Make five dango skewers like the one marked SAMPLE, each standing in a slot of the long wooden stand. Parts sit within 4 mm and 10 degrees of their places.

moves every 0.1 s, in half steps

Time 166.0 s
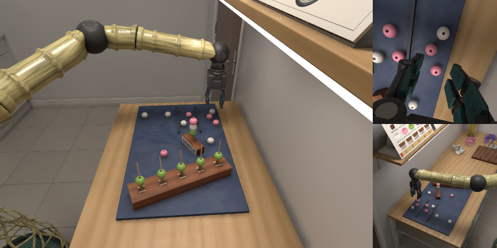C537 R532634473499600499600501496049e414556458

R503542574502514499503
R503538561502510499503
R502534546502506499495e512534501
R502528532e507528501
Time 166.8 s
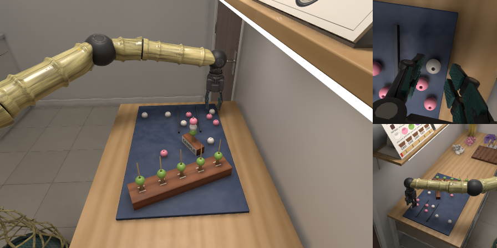C537 R533645487500600500599500490046e418568458

R497498499
hold
hold
hold
R496506502
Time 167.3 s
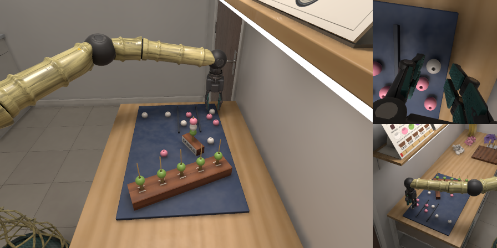C537 R533645487500600500599500490046e418568458

R496516500502500499500
R496530500
R496536500
R497528499
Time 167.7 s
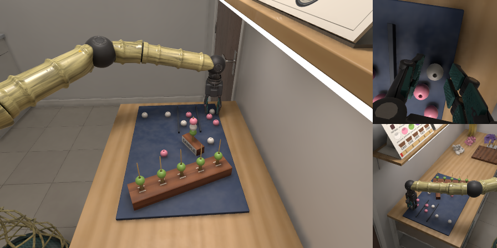C537 R532652487500600500599500490046e418570459

R499514498
R499504498
R498500501
R498498501500500500475
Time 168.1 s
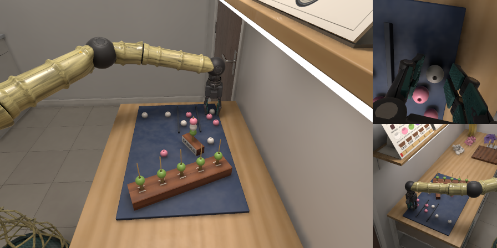C537 R532653487500600501599500490046e418571459

hold
hold
hold
hold
R498500501500500500494
